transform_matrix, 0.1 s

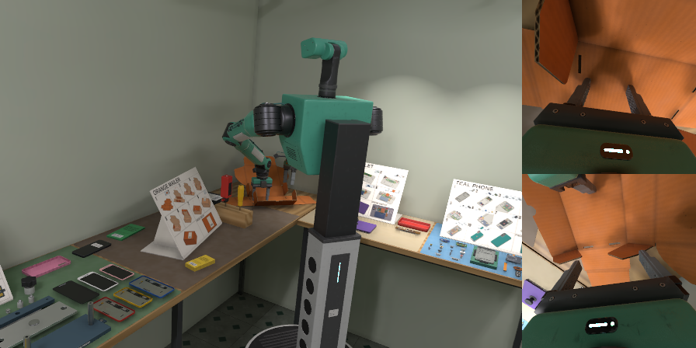R 652 -182 100, -17 12 -98, 98 -12 -19, 109. L 639 -5 15, 0 0 -100, -12 -99 0, 68. Base. Camera -1492 965 801, 88 -40 -26, -39 -92 7
right matrix: 0.139 0.975 -0.173 0.652 0.985 -0.119 0.121 -0.182 0.097 -0.187 -0.978 0.100; gripper: 0.109
left matrix: 0.993 -0.117 -0.001 0.639 -0.117 -0.993 -0.001 -0.005 -0.001 0.001 -1.000 0.015; gripper: 0.068
base: 0.000 0.000 0.000

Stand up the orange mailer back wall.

right matrix: 0.139 0.966 -0.217 0.629 0.986 -0.114 0.123 -0.179 0.094 -0.231 -0.968 0.101; gripper: 0.108
left matrix: 0.993 -0.120 0.000 0.639 -0.120 -0.993 -0.003 -0.004 0.000 0.003 -1.000 -0.001
